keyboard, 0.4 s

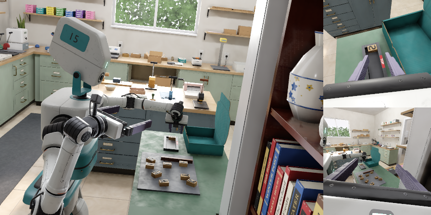R -63 374 1102, 52 7 85, 84 13 -52, 128. L 168 742 1990, 8 75 66, 99 -1 -12, 56. Base. Camera 1704, 3 29 96, 99 -10 0

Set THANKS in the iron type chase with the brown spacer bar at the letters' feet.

L> d15 r3 s112 e6
